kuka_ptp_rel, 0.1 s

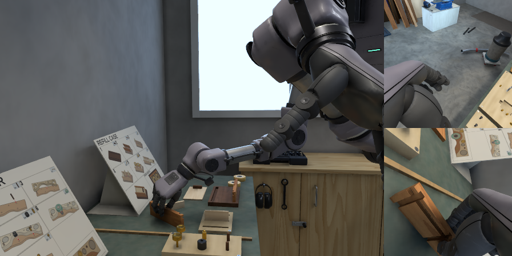R joints 5 2 78 -5 -40 -27, 530 -330 34, 16 -40 -90, 93 37 0, 7, tips 15 34 124, 21 56 126, 5 56 125, -11 41 64, -27 38 58. L joints 33 5 94 -35 -108 118, 572 420 366, 63 13 -77, 49 -84 25, 96, tips 15 12 123, 26 -105 124, 5 -106 125, -16 -106 122, -40 -102 103. Torso joints 668. Base. Camera 793 647 439, -35 -93 -13, -93 36 -2

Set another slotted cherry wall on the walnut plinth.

R: PTP_REL {A1 -0.39, A2 -0.09, A3 2.08, A4 -0.41, A5 -1.77, A6 0.51}
R: GRIP(0.0)
R: SET_index({index_x 0.0, index_y -1.0, index_z 0.2})
R: SET_middle({middle_x 0.0, middle_y -1.0, middle_z -0.3})
R: SET_ring({ring_x 0.0, ring_y 0.1, ring_z -1.6})
